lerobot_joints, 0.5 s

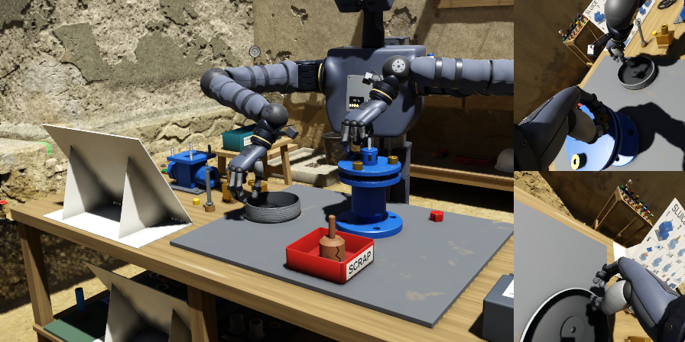R joints 93 35 -104 102 -127 83 -79, 592 -163 77, 0 1 -100, 88 -47 0, 22, tips 15 29 124, 24 65 125, 6 65 125, -10 40 66, -22 39 60. L joints 97 49 -87 121 77 -64 38, 485 96 191, 0 0 -100, -78 63 0, 16, tips 16 -31 124, 24 -62 125, 6 -61 125, -10 -40 61, -21 -40 55. Torso joints 677. Camera 1776 532 536, -84 -47 -27, -48 88 -5
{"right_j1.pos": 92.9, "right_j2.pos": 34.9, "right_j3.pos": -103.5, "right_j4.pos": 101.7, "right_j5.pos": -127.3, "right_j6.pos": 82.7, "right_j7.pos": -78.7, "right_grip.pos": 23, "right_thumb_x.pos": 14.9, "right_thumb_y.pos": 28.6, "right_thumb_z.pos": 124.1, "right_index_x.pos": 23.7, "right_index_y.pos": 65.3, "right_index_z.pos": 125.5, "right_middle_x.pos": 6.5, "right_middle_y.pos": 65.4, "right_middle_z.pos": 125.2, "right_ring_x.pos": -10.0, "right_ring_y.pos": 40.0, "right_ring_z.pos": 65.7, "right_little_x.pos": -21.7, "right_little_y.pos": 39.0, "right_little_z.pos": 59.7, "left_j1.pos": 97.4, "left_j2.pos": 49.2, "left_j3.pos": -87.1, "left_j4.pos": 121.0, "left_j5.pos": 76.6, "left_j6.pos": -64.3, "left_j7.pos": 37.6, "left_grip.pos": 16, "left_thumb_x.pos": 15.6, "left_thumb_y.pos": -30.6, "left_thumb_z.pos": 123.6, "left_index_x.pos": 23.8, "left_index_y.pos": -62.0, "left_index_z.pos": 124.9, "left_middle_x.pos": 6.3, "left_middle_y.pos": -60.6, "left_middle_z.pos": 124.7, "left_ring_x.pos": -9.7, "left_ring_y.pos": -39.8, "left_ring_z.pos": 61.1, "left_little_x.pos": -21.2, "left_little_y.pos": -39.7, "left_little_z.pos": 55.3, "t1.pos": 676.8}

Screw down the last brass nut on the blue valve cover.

{"right_j1.pos": 93.0, "right_j2.pos": 34.9, "right_j3.pos": -103.5, "right_j4.pos": 101.8, "right_j5.pos": -127.3, "right_j6.pos": 82.8, "right_j7.pos": -78.6, "right_grip.pos": 23, "right_thumb_x.pos": 15.5, "right_thumb_y.pos": 28.1, "right_thumb_z.pos": 124.4, "right_index_x.pos": 23.7, "right_index_y.pos": 64.9, "right_index_z.pos": 125.8, "right_middle_x.pos": 6.5, "right_middle_y.pos": 65.5, "right_middle_z.pos": 125.2, "right_ring_x.pos": -9.9, "right_ring_y.pos": 40.2, "right_ring_z.pos": 65.3, "right_little_x.pos": -21.5, "right_little_y.pos": 39.0, "right_little_z.pos": 59.7, "left_j1.pos": 89.7, "left_j2.pos": 45.8, "left_j3.pos": -79.1, "left_j4.pos": 103.0, "left_j5.pos": 111.8, "left_j6.pos": -68.6, "left_j7.pos": -33.5, "left_grip.pos": 1, "left_thumb_x.pos": 16.3, "left_thumb_y.pos": -38.4, "left_thumb_z.pos": 121.1, "left_index_x.pos": 22.7, "left_index_y.pos": -55.5, "left_index_z.pos": 123.0, "left_middle_x.pos": 6.1, "left_middle_y.pos": -55.6, "left_middle_z.pos": 122.7, "left_ring_x.pos": -9.7, "left_ring_y.pos": -40.3, "left_ring_z.pos": 57.7, "left_little_x.pos": -20.6, "left_little_y.pos": -40.8, "left_little_z.pos": 53.1, "t1.pos": 676.8}
